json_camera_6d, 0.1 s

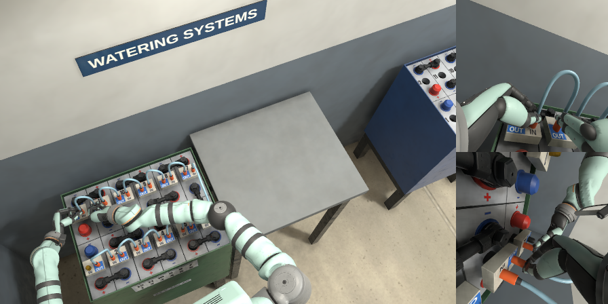R -458 183 1536, -41 -44 80, -88 41 -23, 0, tips 12 34 104, 13 50 107, 6 38 52. L -514 203 1526, 67 -32 67, 65 69 -32, 0, tips 11 -33 105, 14 -48 107, 6 -38 52. Base. Camera 2394, 2 -44 -90
{"right": {"position": [-0.458, 0.183, 1.536], "rotation": [0.227, 0.802, 0.553, -0.883, 0.409, -0.231], "gripper": 0.000, "thumb": [0.012, 0.034, 0.104], "index": [0.013, 0.050, 0.107], "middle": [0.006, 0.038, 0.052]}, "left": {"position": [-0.514, 0.203, 1.526], "rotation": [0.360, -0.650, -0.669, 0.649, 0.690, -0.320], "gripper": 0.000, "thumb": [0.011, -0.033, 0.105], "index": [0.014, -0.048, 0.107], "middle": [0.006, -0.038, 0.052]}, "base": [0.000, 0.000, 0.000]}

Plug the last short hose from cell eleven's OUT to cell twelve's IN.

{"right": {"position": [-0.458, 0.184, 1.545], "rotation": [0.236, 0.804, 0.546, -0.884, 0.410, -0.222], "gripper": 0.000, "thumb": [0.020, 0.077, 0.072], "index": [0.025, 0.001, 0.068], "middle": [0.006, 0.038, 0.052]}, "left": {"position": [-0.514, 0.206, 1.534], "rotation": [0.363, -0.657, -0.661, 0.648, 0.688, -0.327], "gripper": 0.000, "thumb": [0.021, -0.078, 0.071], "index": [0.026, -0.001, 0.068], "middle": [0.006, -0.038, 0.052]}, "base": [0.000, 0.000, 0.000]}
